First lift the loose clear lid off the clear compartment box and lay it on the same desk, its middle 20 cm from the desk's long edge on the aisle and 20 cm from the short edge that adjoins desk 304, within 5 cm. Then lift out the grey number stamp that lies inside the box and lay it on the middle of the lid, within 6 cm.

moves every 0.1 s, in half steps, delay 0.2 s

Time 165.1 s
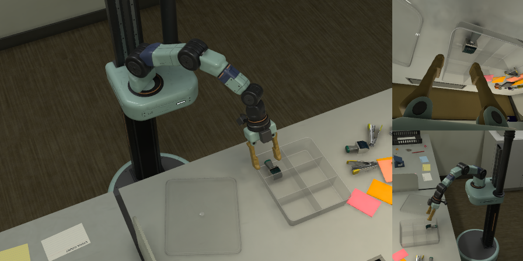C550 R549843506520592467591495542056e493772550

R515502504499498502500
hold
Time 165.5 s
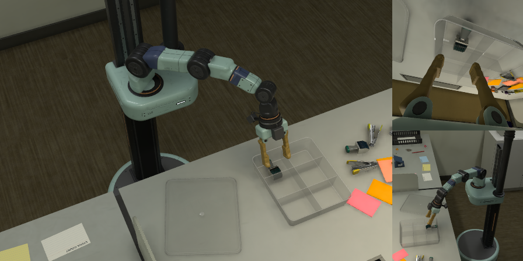C550 R555844507517592465590500544056e499783551

R500514500500502500500
R502530501500506500500
R502544501500508500500
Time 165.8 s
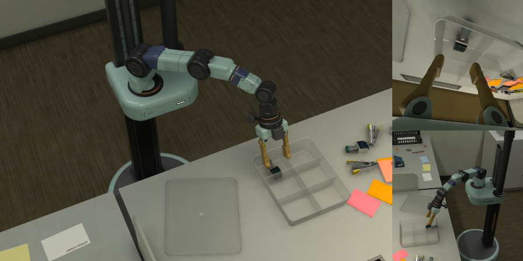C550 R555844507517592465590500544056e499783551

R502550501500506500500
R500550500
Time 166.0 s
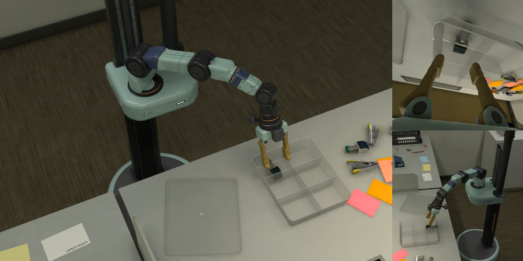C550 R555847507517592465590500543056e500785551

R500546500500502500492
R500538500
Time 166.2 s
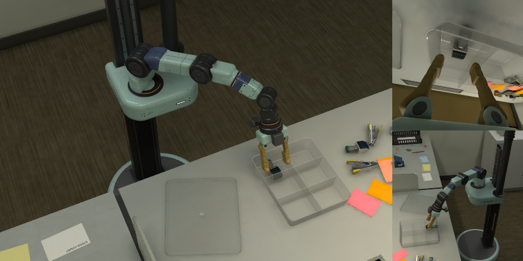C550 R555852508516592464591500540056e501788551

R500528500
R500514500
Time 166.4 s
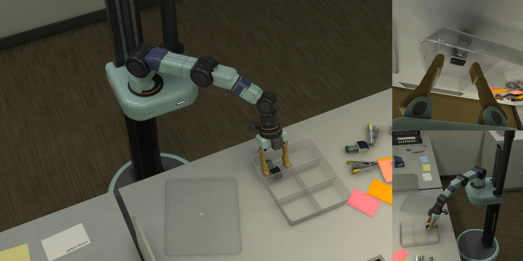C550 R555858508515592464592500540056e501791551

hold
hold
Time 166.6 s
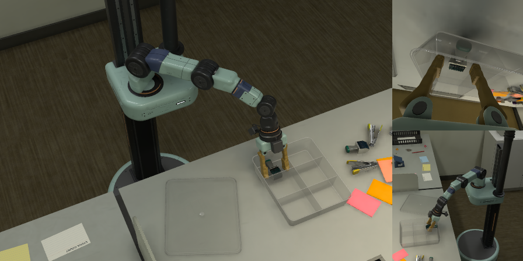C550 R555861508515592464592500540056e502794551

R498500499500500500472
hold
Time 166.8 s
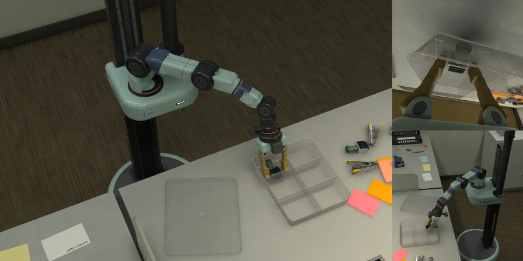C550 R555861508515592464592500540048e502794551

hold
hold
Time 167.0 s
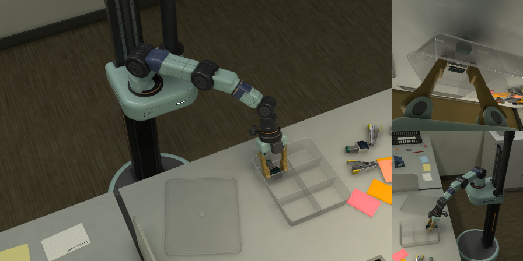C550 R555861508515592464592500540034e502794551

R500496500
R500486500
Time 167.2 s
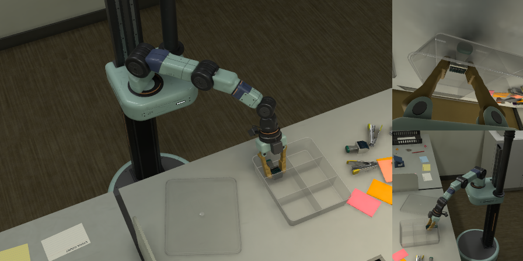C550 R555861508515592464592500540031e502794550

R500472500
R499454502
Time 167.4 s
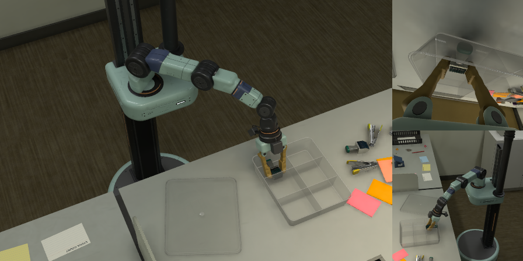C550 R555861507515592464592500540031e502794550

R499440502
R499438502
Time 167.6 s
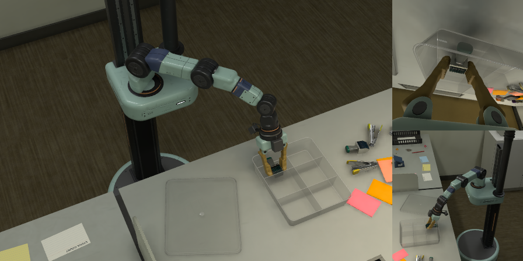C550 R555857508515592464592500540031e502792551

R500446500
R498462499
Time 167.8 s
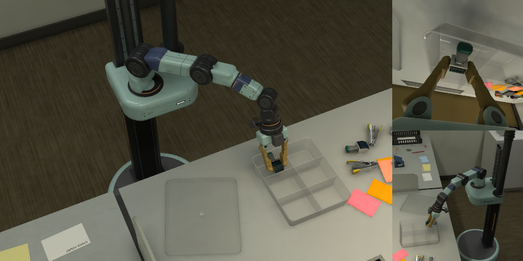C550 R555851508515592464592500540031e501788551

R498478499
R500490500
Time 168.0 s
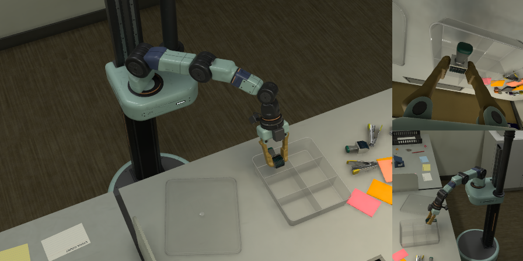C550 R555845508515592464592500540031e500786551

R500496500
hold
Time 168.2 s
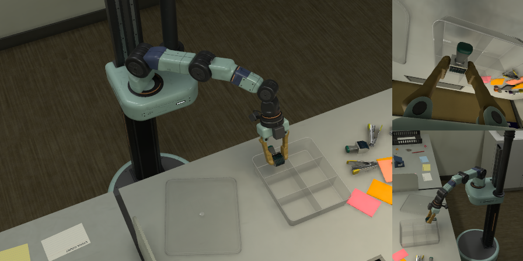C550 R555843508515592464592500540031e500785551

hold
R486500489
R467500477
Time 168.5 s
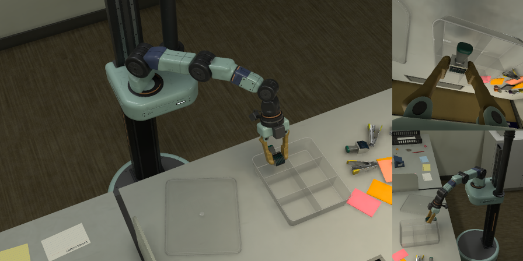C550 R555843508515592464592500540031e500785551

R444500462
R427500451
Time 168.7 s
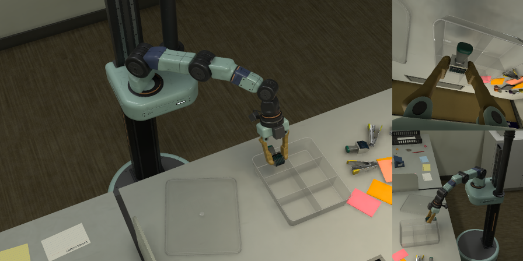C550 R554843507515592464592500540031e500784551

R416500443
R410500440
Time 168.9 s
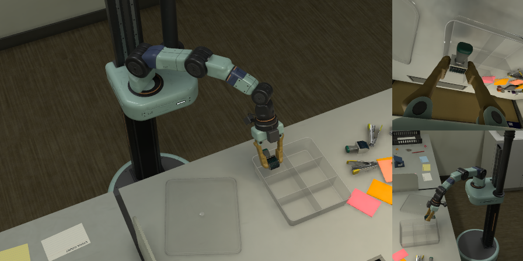C550 R549843503515592464592500540031e496778549

R406500438
R408500436
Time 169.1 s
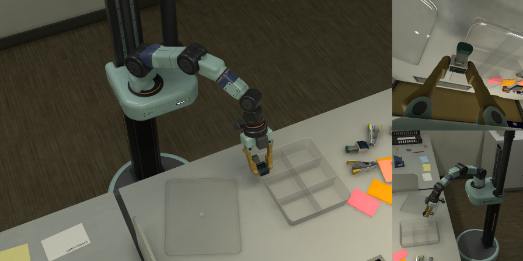C550 R540843497516592464592500540031e492773547

R409502438
R409502438
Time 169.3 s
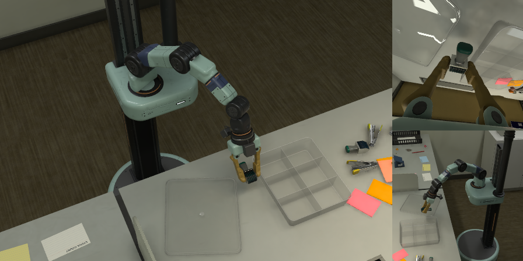C550 R530843491516592464592499540031e486770544

R409504438
R412512440
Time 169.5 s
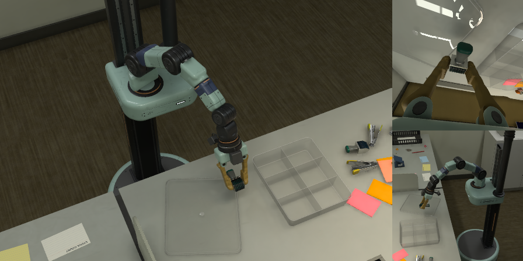C550 R521844484516592465592499540031e482768540

R428534449
R445552460
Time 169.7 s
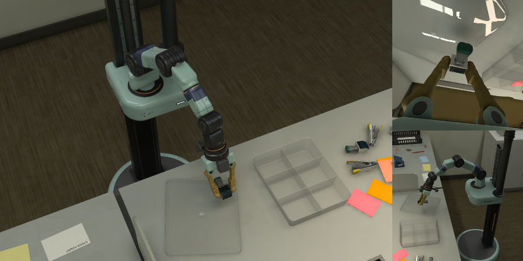C550 R511844477516592465592499540031e477768537

R467560477
R486554489
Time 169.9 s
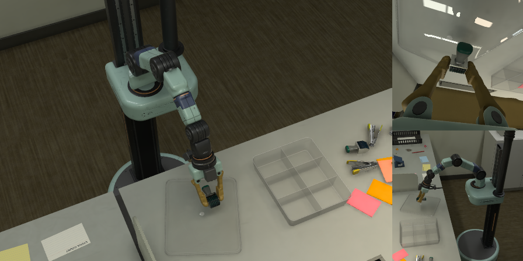C550 R503847472516592465592499540031e473770534

R497540498
R500526500
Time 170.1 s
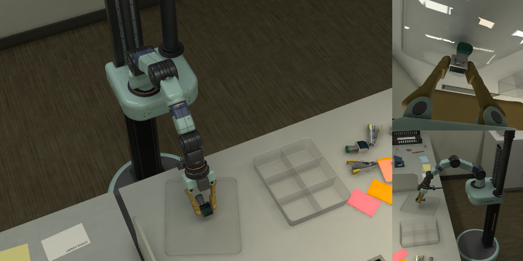C550 R499853469516592464592500540031e472773531

hold
R500504500
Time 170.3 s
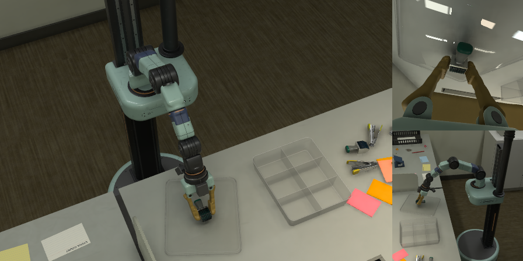C550 R499858469515592464592500539031e472776529

hold
hold
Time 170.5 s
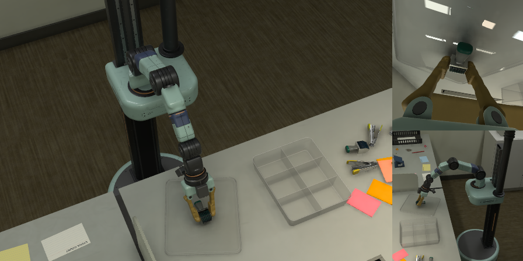C550 R499859469515592464592500540031e473777529

R500500500500500500524
hold
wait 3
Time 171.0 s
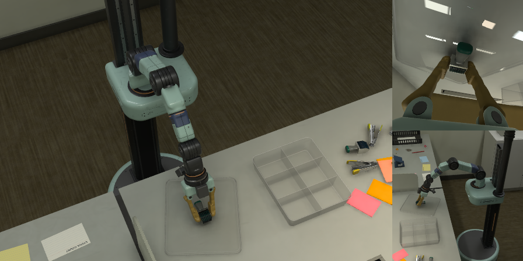C550 R499859469515592464592500540031e473777529

hold
hold
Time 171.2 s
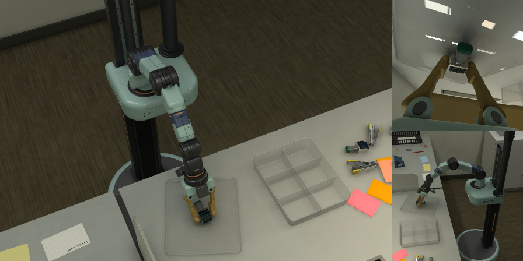C550 R499859469515592464592500540045e473777529

hold
R500492500500500500540
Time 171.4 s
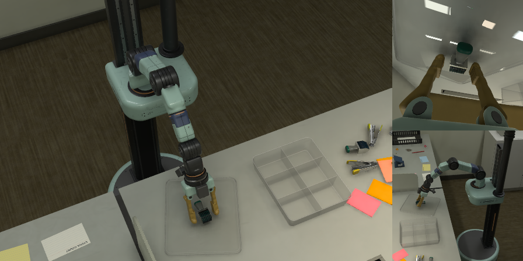C550 R499859469515592464592500540055e473777529

R500476500500500500540
R500456500500500500531
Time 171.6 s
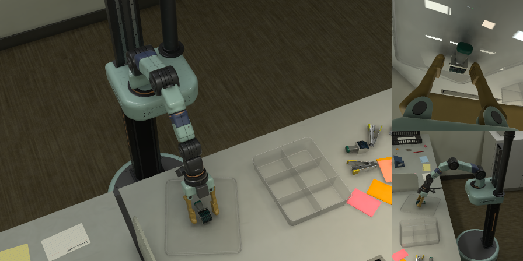C550 R499859469515592464592500540060e473777529

R500436500
R500428500
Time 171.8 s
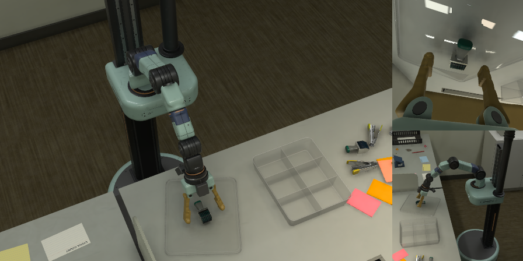C550 R499856469515592464592500540100e472776529

R500432500
R500446500
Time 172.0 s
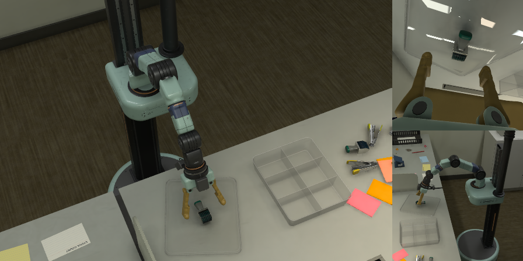C550 R499849469515592464592500540100e472772531

R498464499
R498480499
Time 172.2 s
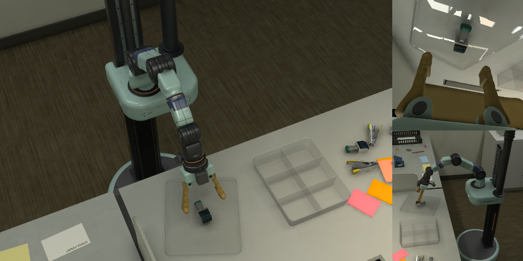C550 R499842469515592464592500540100e471769533

hold
hold
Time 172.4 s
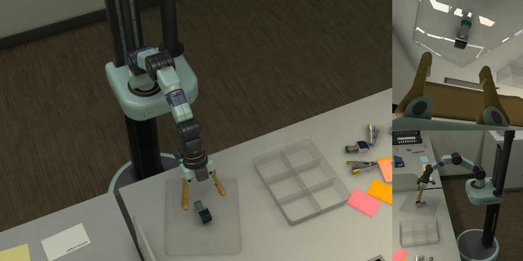C550 R499839469515592464592500540100e470768534

hold
hold
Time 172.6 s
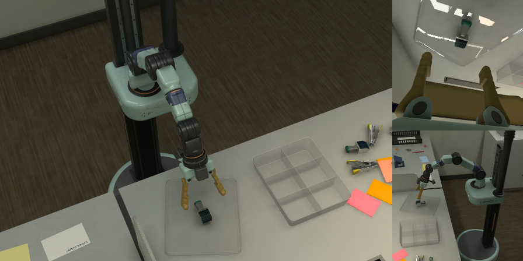C550 R499838469515592464592500540100e470767534

hold
hold
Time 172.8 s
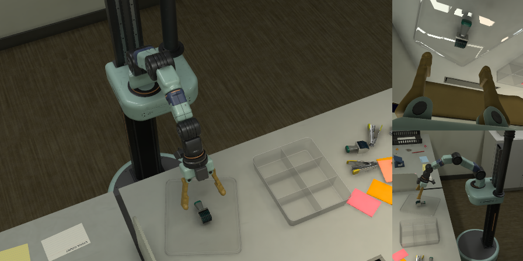C550 R499838469515592464592500540100e470767534

hold
hold
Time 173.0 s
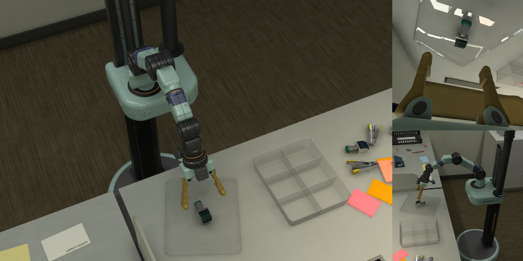C550 R499838469515592464592500540100e470767534

hold
hold
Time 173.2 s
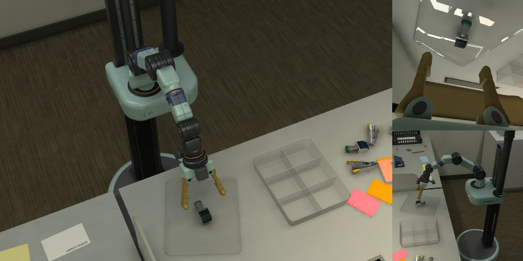C550 R499838469515592464592500540100e470767534

done
